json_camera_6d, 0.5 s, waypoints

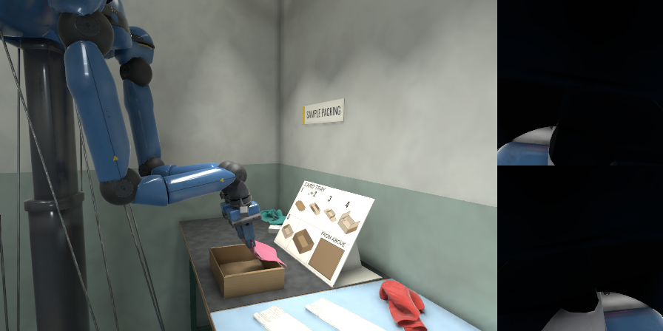R 5 244 938, 21 96 16, 93 -25 26, 4. L -23 237 1027, 21 96 16, -93 25 -26, 4. Base. Camera 462, -1 -100 -10
{"right": {"position": [0.005, 0.244, 0.938], "rotation": [-0.292, -0.096, 0.952, 0.933, -0.249, 0.261], "gripper": 0.004}, "left": {"position": [-0.023, 0.237, 1.027], "rotation": [0.294, 0.097, -0.951, -0.933, 0.246, -0.264], "gripper": 0.004}, "base": [0.000, 0.000, 0.000]}

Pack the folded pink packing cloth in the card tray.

{"right": {"position": [-0.037, 0.297, 0.930], "rotation": [-0.291, -0.095, 0.952, 0.933, -0.247, 0.261], "gripper": 0.004}, "left": {"position": [-0.065, 0.288, 1.020], "rotation": [0.293, 0.096, -0.951, -0.934, 0.244, -0.262], "gripper": 0.004}, "base": [0.000, 0.000, 0.000]}
